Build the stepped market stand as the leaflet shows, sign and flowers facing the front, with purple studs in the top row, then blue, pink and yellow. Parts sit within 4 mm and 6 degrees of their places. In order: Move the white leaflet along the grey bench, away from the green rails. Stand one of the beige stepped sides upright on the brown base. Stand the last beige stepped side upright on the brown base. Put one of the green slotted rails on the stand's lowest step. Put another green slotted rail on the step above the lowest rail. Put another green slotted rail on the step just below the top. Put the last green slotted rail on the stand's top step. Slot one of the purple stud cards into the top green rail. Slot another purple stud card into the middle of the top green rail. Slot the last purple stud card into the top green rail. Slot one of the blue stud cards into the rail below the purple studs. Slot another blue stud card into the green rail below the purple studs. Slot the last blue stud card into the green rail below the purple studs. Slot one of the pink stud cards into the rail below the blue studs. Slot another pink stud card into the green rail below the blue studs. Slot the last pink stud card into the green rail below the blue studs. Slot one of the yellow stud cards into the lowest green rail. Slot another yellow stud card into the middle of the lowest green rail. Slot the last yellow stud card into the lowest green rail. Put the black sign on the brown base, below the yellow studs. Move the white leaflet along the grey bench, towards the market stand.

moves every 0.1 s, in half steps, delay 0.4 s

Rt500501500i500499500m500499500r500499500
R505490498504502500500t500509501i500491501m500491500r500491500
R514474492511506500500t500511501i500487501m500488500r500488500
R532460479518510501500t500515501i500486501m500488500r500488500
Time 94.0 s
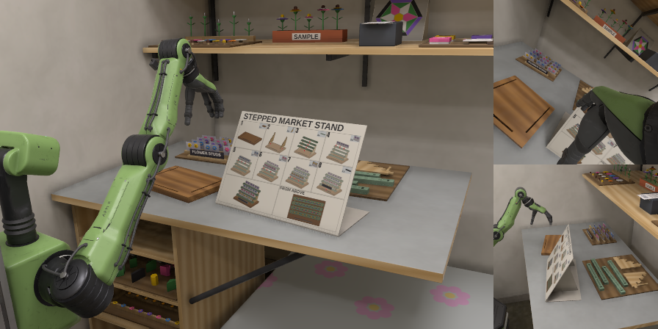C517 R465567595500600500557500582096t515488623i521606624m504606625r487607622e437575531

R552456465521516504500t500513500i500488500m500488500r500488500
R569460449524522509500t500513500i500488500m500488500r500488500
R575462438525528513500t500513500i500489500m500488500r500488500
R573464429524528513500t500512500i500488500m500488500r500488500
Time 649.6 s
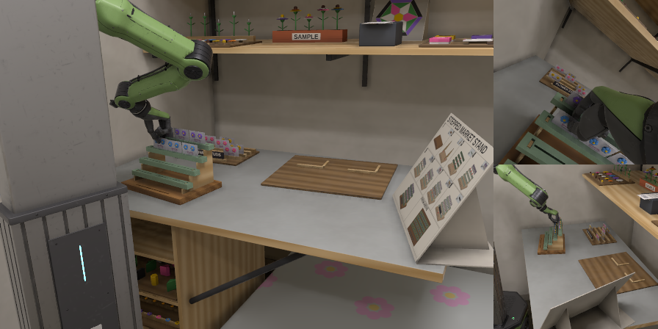C517 R422598653510599511561486578000t522546621i521558625m506534578r490533567e464526596

Rt500476503i499498500
Rt499498501i500501500
Rt498511499
Rt498516498
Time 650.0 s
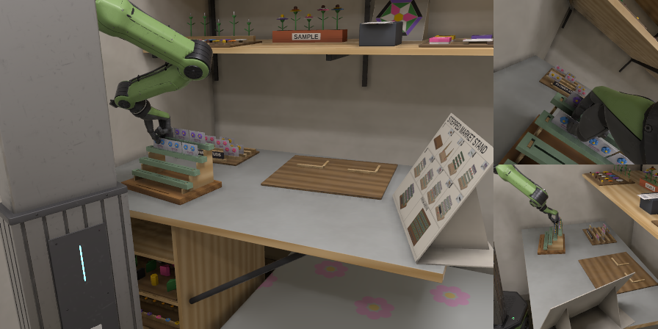C517 R423598653510599511561486578000t522540624i521557625m506534578r490533567e464526596

hold
Rt499505499
hold
hold
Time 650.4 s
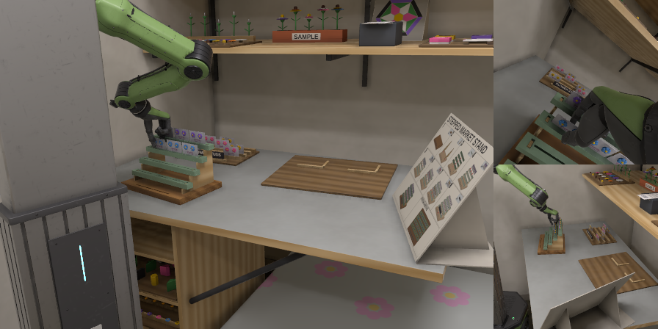C517 R423598653510599511561486578004t521526626i521556625m506534578r490533567e464526595

Rt500501500
R498498501
R495492503501500497500
R493486504502502496500
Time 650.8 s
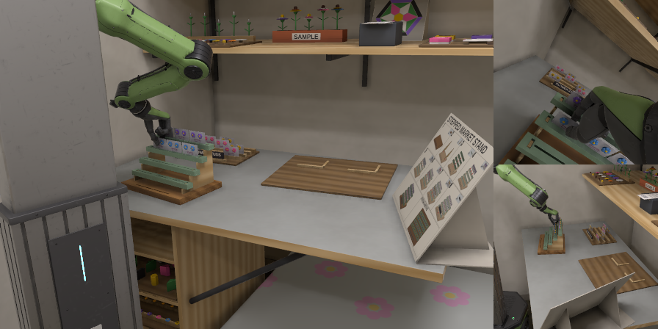C517 R423598653510599511561486578000t520536625i521556625m506534578r490533567e464526595

R500486507
R505490508503500498500
R507494507
R504498507502500499500
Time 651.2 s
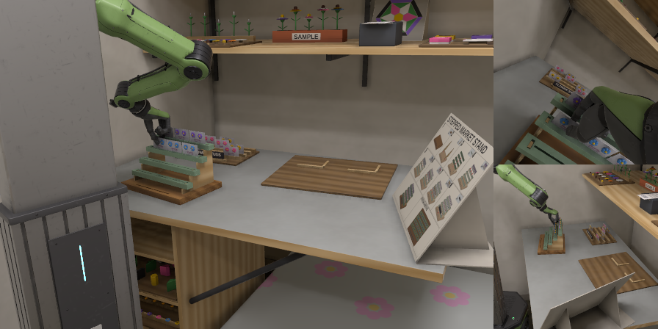C517 R422597654510599511561485578000t520537625i521556625m506534578r490533567e463526596

hold
hold
R497496495
R495496492
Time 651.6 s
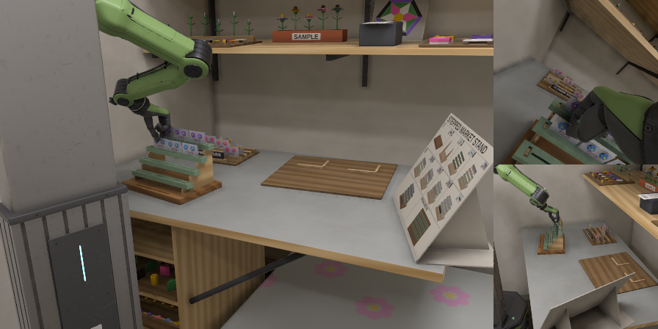C517 R423595655512598513561483577000t520537625i521556625m506534578r490533567e463525597

R495498492
R496500493498500501500
R495500496
R496500498
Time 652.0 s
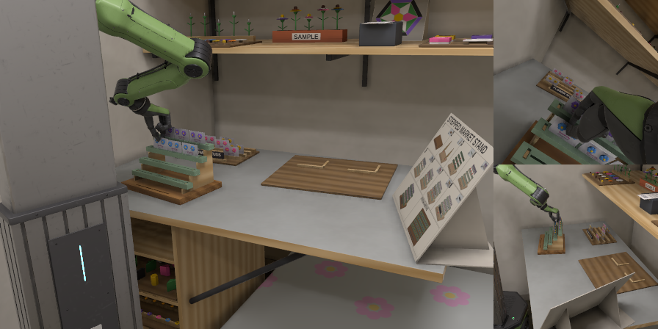C517 R423595655512598513561482577000t520537625i521556625m506534578r490533567e463525597

hold
R499498498
R499494498502500499500
R499486498
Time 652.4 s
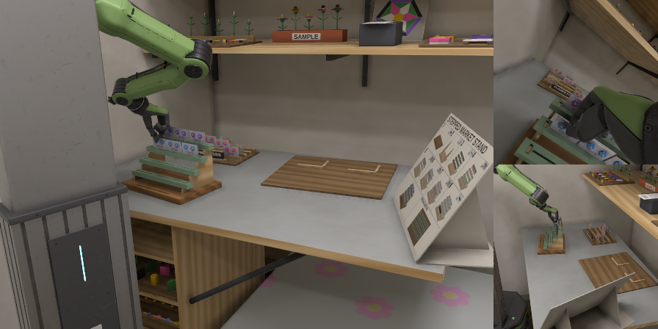C517 R422594654512599512561483578000t520537625i521556625m506534578r490533567e463525597

R497478495503498498500
R492472495503498498500
R486466504505496497500
R478458518507488496500
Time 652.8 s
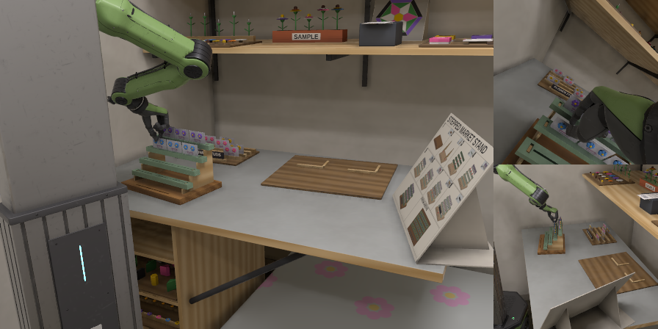C517 R422594654512599512561483577000t520537625i521556625m506534578r490533567e463525597

R468454539507478493500
R463458561506468491500
R477478588505464490500
R505504601505466490500
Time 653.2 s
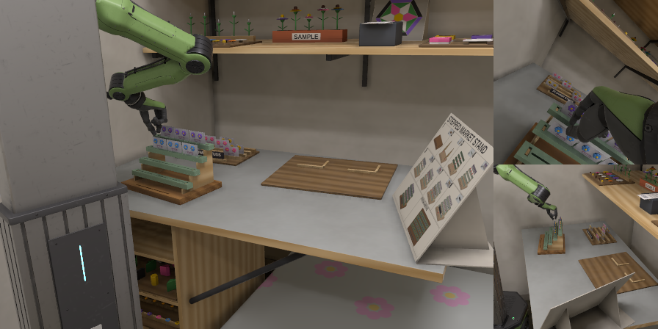C517 R420588654513598516559479578000t520537625i521556625m506534578r490533567e464522600

R541528595503476493500
R570542581501486494500
R589544569
R599540558501502502500
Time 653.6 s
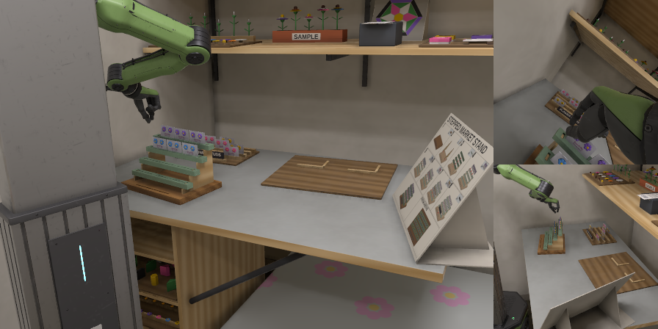C517 R414580667515596523539472588000t520537625i521556625m506534578r490533567e462516608

R607534548500506504500
R611526544500508504500
R614516541502510506500
R616506540503510508500
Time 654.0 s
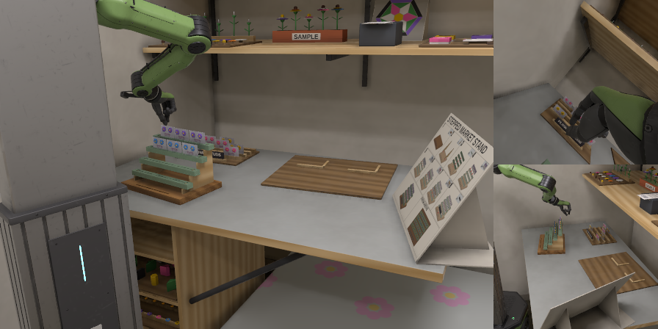C517 R427588686517595526527470592000t520537625i521556625m506534578r490533567e463509613

R615492539505512511500
R608480540507514515500
R592468541508512516500
R574462538508510516500
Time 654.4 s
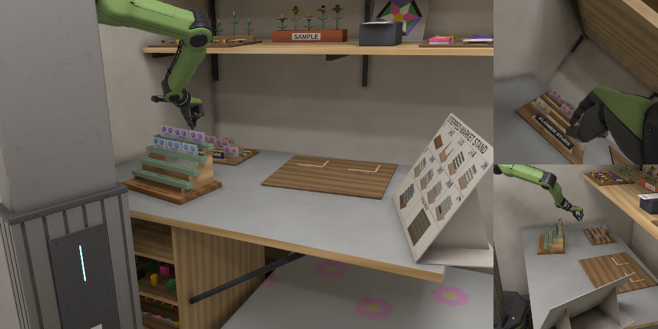C517 R451594696514596526533471590000t520537625i521556625m506534578r490533567e463504614

R550466530509508514500
R528474522506506510500
R513484513503502505500
hold
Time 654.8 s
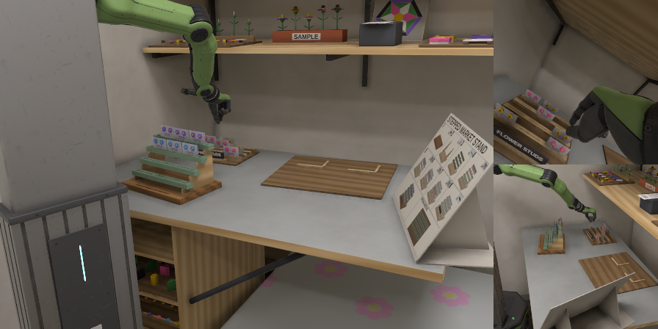C517 R474590705506596529544472585000t520537625i521556625m506534578r490533567e463501616

hold
hold
hold
hold
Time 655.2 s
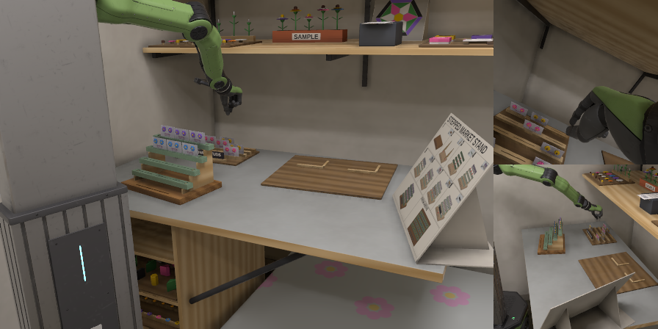C517 R481584710499594533549472582000t520537625i521556625m506534578r490533567e462500617

R499504498
R499514498e499514503
R500528500e499526503
R499542503e501544497
R499552503e502560492
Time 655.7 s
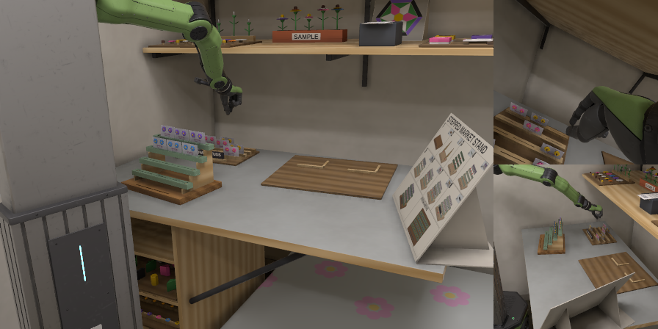C517 R481585710499594533549472582000t520537625i521556625m506534578r490533567e462500617

R501552502e502562492
R500548500e501554494
R500546500e501550497
R498546501e501548497
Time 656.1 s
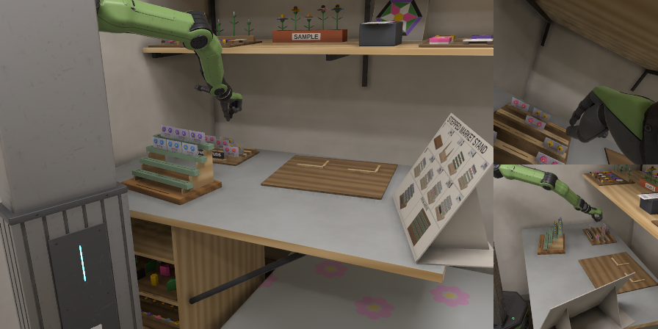C517 R481592710499594533549471582000t520537625i521556625m506534578r490533567e462506617

R499544503e500546500
R499542503e500542500
R501542502e500542500
R500542500e500540500
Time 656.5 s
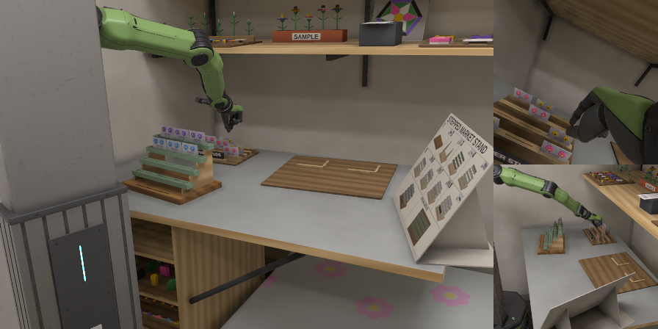C517 R481603710499594534549471582000t520537625i521556625m506534578r490533567e462519616

R500536500e498528508
R498522501e496514509
R498508501e499504506
hold
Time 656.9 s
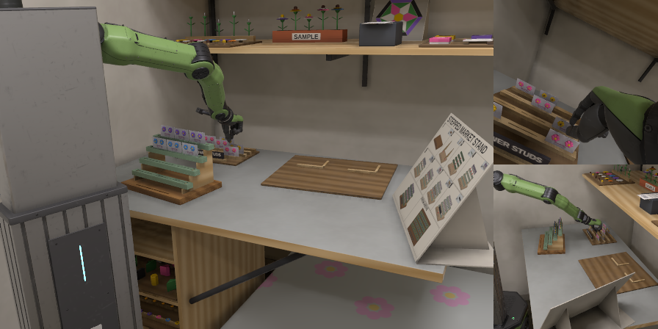C517 R481613710499594534549471582000t520537625i521556625m506534578r490533567e462528616

hold
hold
hold
R501502502501500502500
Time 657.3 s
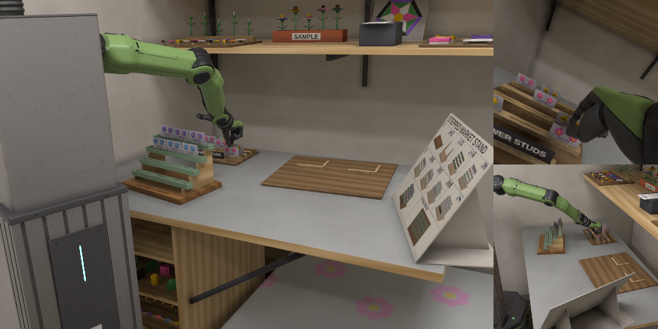C517 R481617710500594533549472582000t520537625i521556625m506534578r490533567e462532618

R501506502503500501500
R501510502503500501500
R500516500503500501500
R500518500503500501500
R497516499
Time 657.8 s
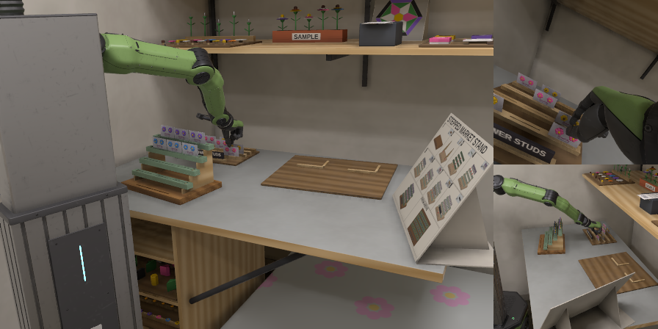C517 R481617710499594533549472582000t520537625i521556625m506534578r490533567e462533617

R497510499
R499506498501500502500
hold
hold
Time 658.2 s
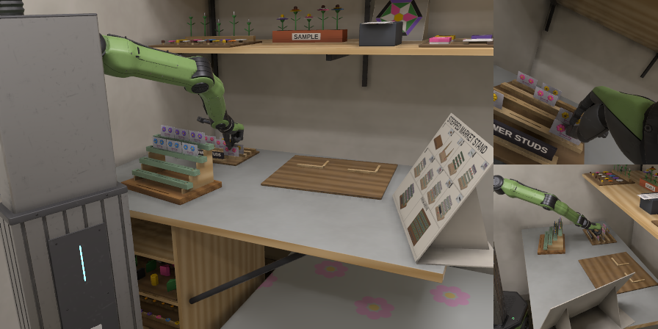C517 R482620710499594535550470582000t520537625i521556625m506534578r490533567e462539614

hold
Rt501509497
hold
hold
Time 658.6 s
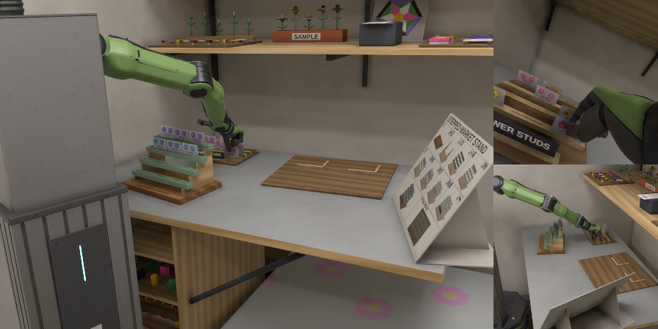C517 R481622710498593536550470581000t520537625i521556625m506534578r490533567e462542613

Rt501507498
Rt501510497i501500500
Rt501512495i501500499
Rt501512495i501498499
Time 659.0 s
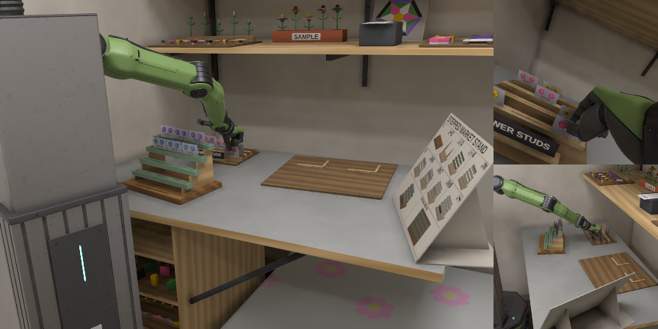C517 R481622710498593536550470581000t521542623i521557626m506534578r490533567e462542613

Rt501510495i500496498
Rt501507496i499492498
Rt501504497i498491497
hold
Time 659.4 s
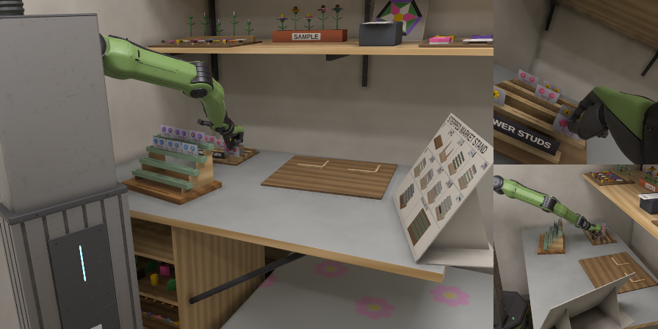C517 R481622710498593536550470581000t521547622i522559626m506534578r490533567e462542613

hold
hold
R499490498e500490500
R499476498e500476500
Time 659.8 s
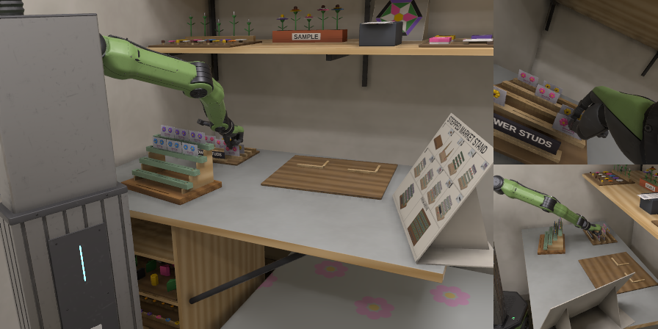C517 R481622710498593536550470581000t522548621i522559626m506534578r490533567e462542613

R499468498e500468500
R499474498e500474500
R499486498e501486502
hold
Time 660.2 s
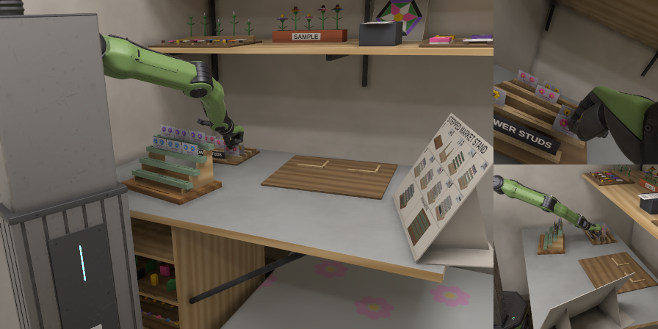C517 R481621710498593536550470581000t521547621i521558625m506534578r490533567e462541613

hold
R500500500
hold
R500496500
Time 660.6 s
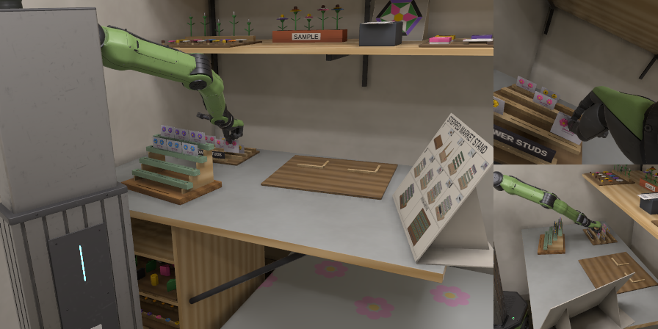C517 R481615710498593536550470581000t521547621i521558625m506534578r490533567e462536613

R501486502498500501500
R494476506498498504500
R464476518500488512500
R437476528500476519500
R450446537495472510500
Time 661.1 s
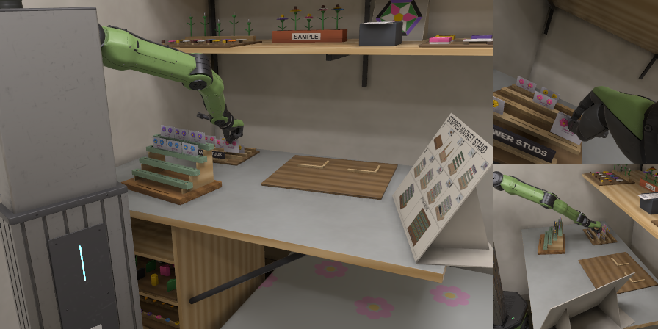C517 R481615710498593536550470581000t521547621i521558625m506534578r490533567e462536613

R475422539487474499500
R478446521482480497500
R476486499481490500500
R483510487488496503500
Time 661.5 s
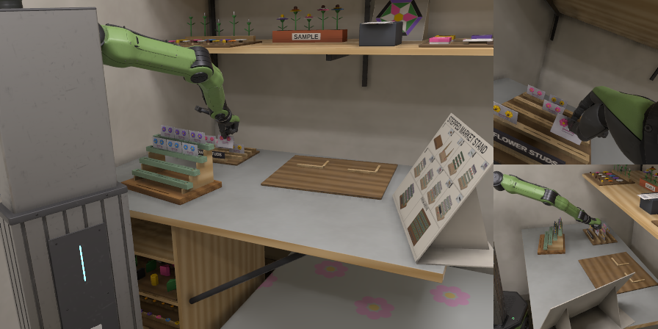C517 R474610713487593535544474586000t521547621i521558625m506534578r490533567e462531616

R490514485494498506500
R498508489499500506500
R500502496499500503500
hold
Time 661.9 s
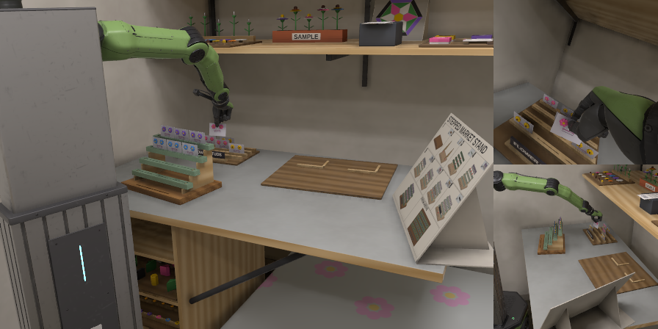C517 R468600717483596522531484594000t521547621i521558625m506534578r490533567e457517626

hold
hold
hold
B504500495
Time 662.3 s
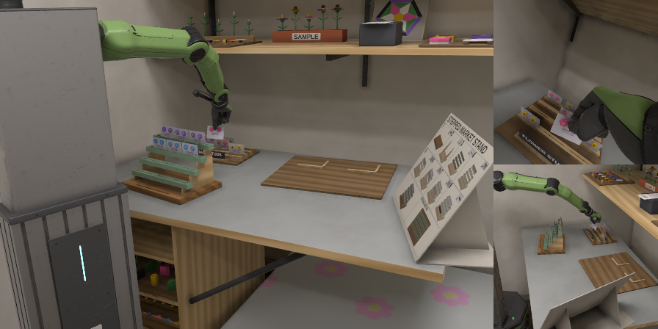C517 R467602715479596519531488594000t521547621i521558625m506534578r490533567e457517625

B513500482
R499500503 B524499466
R499502503 B529499460
B524499468
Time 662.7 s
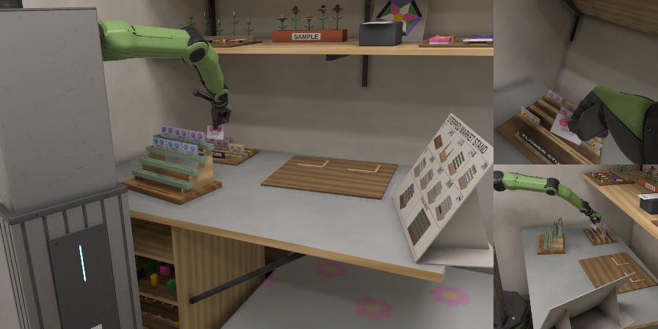C517 R467602715479596519531488594000t521547621i521558625m506534578r490533567e457517625

B511500484
R499496496 B502500487
B499500477
R503498495 B500500465
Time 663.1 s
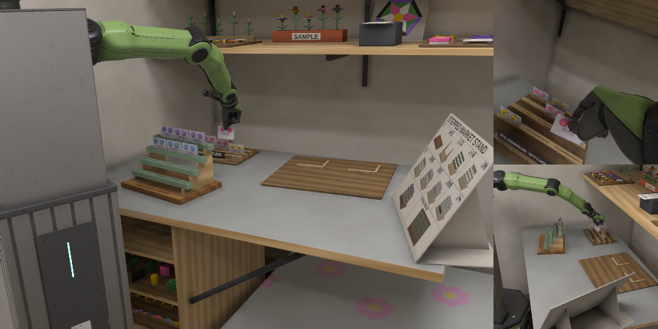C517 R478603714481596520540488591000t521547621i521558625m506534578r490533567e460517625

B500500469
B499500485
R494498503 B492500498
B480500503
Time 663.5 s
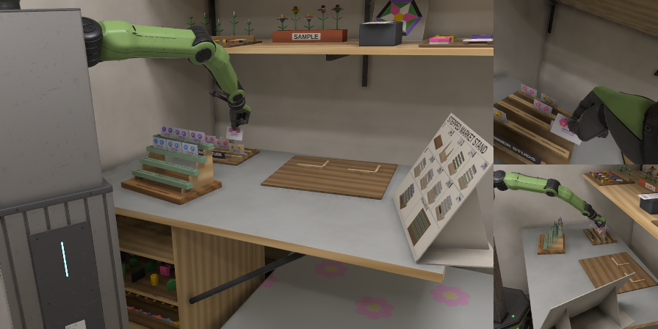C517 R488602707483596522546488588000t521547621i521558625m506534578r490533567e463517622

B466500504
R506496492 B453500505
B445500506
B442499506
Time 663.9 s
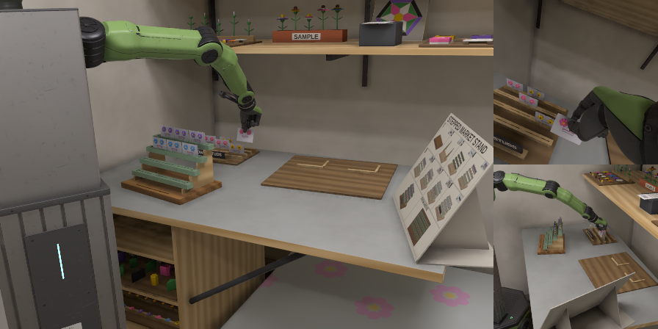C517 R496603701484596522549488586000t521547621i521558625m506534578r490533567e469517615

B443499507
B447500505
B455500503
B467500503
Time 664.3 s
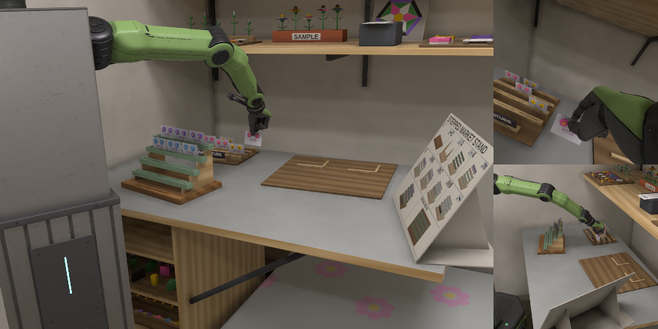C517 R505602684483596522548488587000t521547621i521558625m506534578r490533567e477517600

B482500502
hold
hold
hold
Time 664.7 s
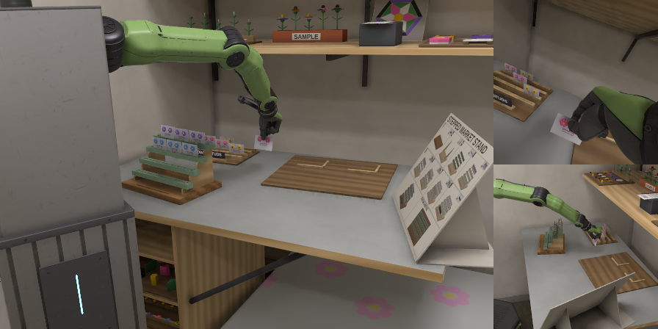C517 R514602667483596522546488588000t521547621i521558625m506534578r490533567e488517582

hold
hold
R489484515500498497500
R473472535500496494500
